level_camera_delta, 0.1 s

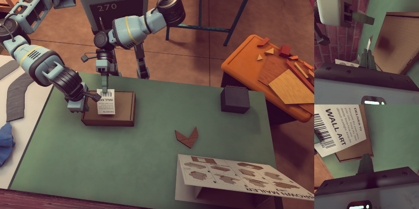R -292 743 361, -1 100 0, 0 0 -100, 0. L -212 712 435, 1 48 -88, 0 88 48, 0. Base. Camera 899, 2 89 46, 100 -2 0

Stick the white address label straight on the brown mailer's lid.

R500500500 L495529505498502500500 B500500500
